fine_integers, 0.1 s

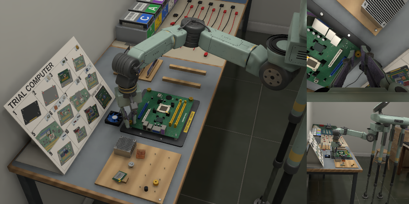R 703 235 35, 0 0 -100, 79 61 0, 15. Base. Camera 302 1089 936, 26 -71 -65, -94 -33 -1
70301,23518,3515,-13779,-28214,70,1494,0,0,0

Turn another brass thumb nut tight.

70267,23613,3565,-20622,-23664,60,29,-6,23,1
